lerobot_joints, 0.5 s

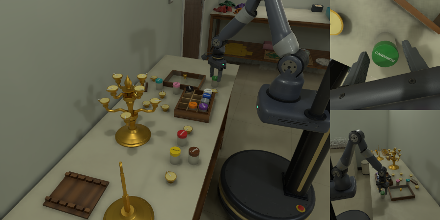R joints 23 39 103 0 39 -68, 421 -150 61, -1 0 -100, 71 -71 0, 58. Torso joints 507. Base. Camera 321 1194 729, 24 -79 -57, -96 -30 0
{"j1.pos": 22.6, "j2.pos": 38.7, "j3.pos": 102.6, "j4.pos": -0.1, "j5.pos": 39.0, "j6.pos": -67.7, "grip.pos": 53, "t1.pos": 507.1, "forward.pos": 0.0, "left.pos": 0.0, "turn_left.pos": 0.0}

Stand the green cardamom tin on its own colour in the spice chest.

{"j1.pos": 22.6, "j2.pos": 39.2, "j3.pos": 102.7, "j4.pos": -0.2, "j5.pos": 38.4, "j6.pos": -67.7, "grip.pos": 31, "t1.pos": 507.2, "forward.pos": 0.0, "left.pos": -0.1, "turn_left.pos": 0.0}
